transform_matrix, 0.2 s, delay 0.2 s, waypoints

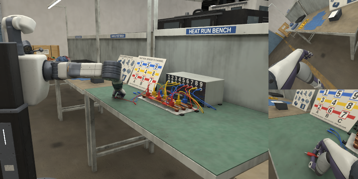R 368 -516 816, 26 38 -89, 83 -56 0, 0, tips 18 35 105, 19 57 107, 7 44 68, -9 40 60, -21 39 54. L 582 128 1003, 0 0 -100, -100 0 0, 96, tips 15 12 123, 21 -106 124, 4 -106 125, -13 -107 122, -28 -104 102. Base. Camera -1149 -610 1252, 97 -3 -23, -3 -100 0
right matrix: 0.496 0.828 0.261 0.368 0.735 -0.560 0.383 -0.516 0.463 0.002 -0.886 0.816; gripper: 0.000; thumb: 0.018 0.035 0.105; index: 0.019 0.057 0.107; middle: 0.007 0.044 0.068; ring: -0.009 0.040 0.060; little: -0.021 0.039 0.054
left matrix: 0.001 -1.000 0.000 0.582 -1.000 -0.001 -0.001 0.128 0.001 0.000 -1.000 1.003; gripper: 0.096; thumb: 0.015 0.012 0.123; index: 0.021 -0.106 0.124; middle: 0.004 -0.106 0.125; ring: -0.013 -0.107 0.122; little: -0.028 -0.104 0.102
base: 0.000 0.000 0.000

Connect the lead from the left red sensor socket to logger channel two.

right matrix: 0.663 0.714 0.225 0.366 0.646 -0.698 0.310 -0.549 0.378 -0.060 -0.924 0.884; thumb: 0.018 0.039 0.104; index: 0.020 0.053 0.106; middle: 0.007 0.044 0.065; ring: -0.009 0.041 0.057; little: -0.021 0.040 0.052
left matrix: 0.001 -1.000 0.000 0.582 -1.000 -0.001 0.000 0.128 0.000 0.000 -1.000 1.004
